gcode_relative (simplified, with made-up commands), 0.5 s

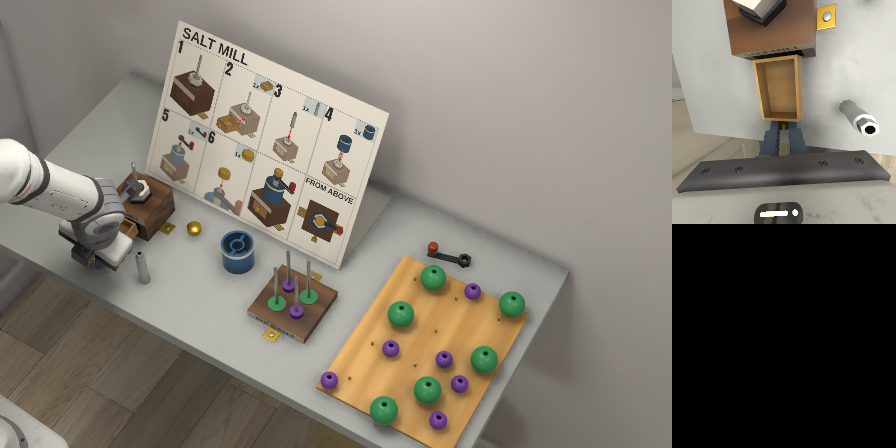R 432 80 33, 10 30 -95, 10 -95 -29, 12. Base. Camera -265 -847 1563, 51 33 -79, 56 -83 2

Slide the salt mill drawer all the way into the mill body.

G91 G1 X12.7 Y1.2 Z1.6 A-0.1 B3.9 C0.0 S0.0
